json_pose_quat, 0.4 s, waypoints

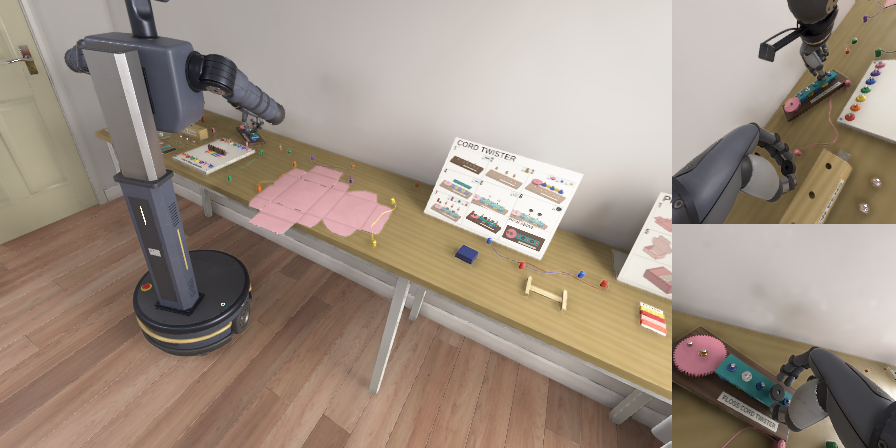R 551 -116 66, 0 0 -100, 63 -78 0, 30, tips 15 24 124, 24 69 125, 6 70 125, -10 40 66, -21 39 60. L 520 170 133, 1 0 -100, -70 71 -1, 19, tips 15 -30 125, 24 -63 125, 6 -64 126, -9 -41 62, -21 -39 57. Base. Camera -1022 -819 723, 80 12 -59, 20 -98 8
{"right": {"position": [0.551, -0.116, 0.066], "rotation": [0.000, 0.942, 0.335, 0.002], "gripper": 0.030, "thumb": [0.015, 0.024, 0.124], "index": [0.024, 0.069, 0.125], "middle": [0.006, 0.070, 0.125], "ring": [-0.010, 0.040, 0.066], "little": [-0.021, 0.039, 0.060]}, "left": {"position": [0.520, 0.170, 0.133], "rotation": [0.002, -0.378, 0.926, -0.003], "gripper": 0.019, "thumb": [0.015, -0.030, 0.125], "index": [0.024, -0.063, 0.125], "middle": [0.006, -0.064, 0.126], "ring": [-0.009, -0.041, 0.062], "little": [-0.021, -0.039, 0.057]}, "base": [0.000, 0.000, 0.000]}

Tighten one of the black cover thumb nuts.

{"right": {"position": [0.551, -0.115, 0.060], "gripper": 0.026, "thumb": [0.015, 0.028, 0.124], "index": [0.024, 0.065, 0.125], "middle": [0.006, 0.067, 0.125], "little": [-0.021, 0.039, 0.059]}, "left": {"gripper": 0.004, "thumb": [0.015, -0.033, 0.124], "index": [0.023, -0.062, 0.124], "middle": [0.006, -0.062, 0.125], "ring": [-0.010, -0.041, 0.062], "little": [-0.021, -0.039, 0.056]}}
